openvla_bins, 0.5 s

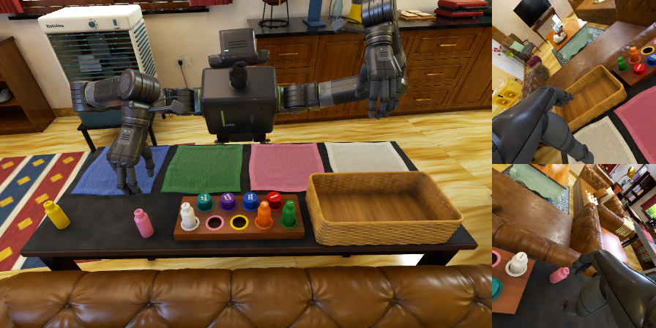R -254 42 631, 2 77 64, -27 62 -74, 49, tips 15 14 125, 24 79 126, 7 79 126, -10 40 66, -22 40 59. L 317 -162 678, 2 77 64, -1 -64 77, 96, tips 15 12 123, 21 -106 124, 4 -106 125, -13 -107 122, -28 -104 102. Base. Camera 572, -2 -77 -64

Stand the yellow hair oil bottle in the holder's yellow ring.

37 134 123 128 126 126 130 128 128 128 128 128 128 128 128 128 128 128 128 128 128 128 128 128 128 128 128 128 255 128 128 128 128 128 128 128 128 128 128 128 128 128 128 128 128 128 128
